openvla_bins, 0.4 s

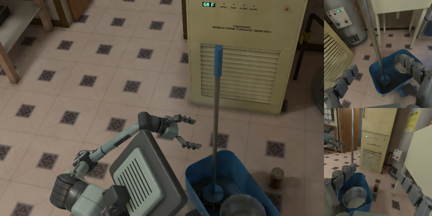R 446 374 1230, 6 -72 69, 100 0 -8, 116. L 145 109 1562, 87 23 44, 13 75 -65, 116. Camera 1898, -9 -64 -76

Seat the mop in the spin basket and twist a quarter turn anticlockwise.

128 128 128 128 128 128 255 133 128 128 129 125 128 255
